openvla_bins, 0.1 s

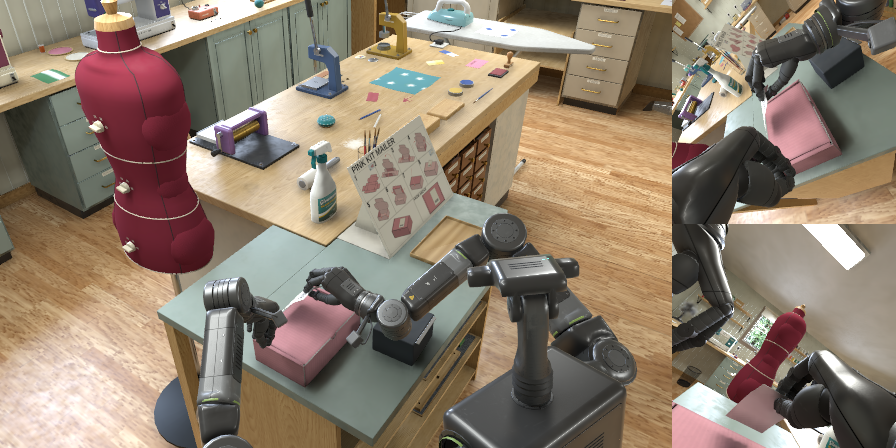R -59 158 1353, -65 19 73, -45 -88 -17, 0, tips 15 43 124, 21 54 125, 4 56 124, -13 50 121, -27 53 109. L -154 253 1252, -5 84 54, -42 47 -77, 0, tips 15 -41 124, 21 -51 126, 4 -49 125, -13 -51 121, -27 -53 109. Base. Camera 1920, -2 -82 -58

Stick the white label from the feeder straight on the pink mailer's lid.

128 128 128 128 128 128 0 128 128 128 128 128 128 128 128 128 128 128 128 128 128 128 128 128 128 128 128 128 0 128 128 128 128 128 128 128 128 128 128 128 128 128 128 128 128 128 128
